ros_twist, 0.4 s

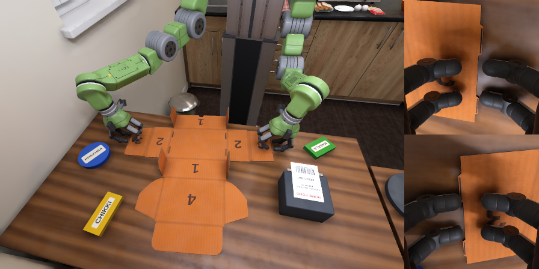R 593 -312 2, -6 20 -98, -28 94 21, 18, tips 18 -17 131, 18 17 131, -18 17 131, -18 -17 130. L 454 208 3, 6 -20 -98, -27 94 -21, 18, tips 18 17 131, 18 -17 130, -18 -17 130, -18 17 131. Base. Camera 945 148 597, -59 -26 -76, -35 93 -4

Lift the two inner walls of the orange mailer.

right_twist: {linear: {x: -0.005, y: 0.019, z: -0.005}, angular: {x: 0.00, y: 0.00, z: 0.00}}
right_gripper: {position: 0.018}
right_thumb: {thumb_x: 0.000, thumb_y: 0.000, thumb_z: 0.000}
right_index: {index_x: 0.000, index_y: 0.000, index_z: 0.000}
right_middle: {middle_x: 0.000, middle_y: 0.000, middle_z: 0.000}
right_ring: {ring_x: 0.000, ring_y: 0.000, ring_z: 0.000}
left_twist: {linear: {x: 0.006, y: -0.018, z: -0.007}, angular: {x: 0.00, y: 0.00, z: 0.00}}
left_gripper: {position: 0.018}
left_thumb: {thumb_x: 0.000, thumb_y: 0.000, thumb_z: 0.000}
left_index: {index_x: 0.000, index_y: 0.000, index_z: 0.000}
left_middle: {middle_x: 0.000, middle_y: 0.000, middle_z: 0.000}
left_ring: {ring_x: 0.000, ring_y: 0.000, ring_z: 0.000}
cmd_vel: {linear: {x: 0.000, y: 0.000}, angular: {z: 0.000}}
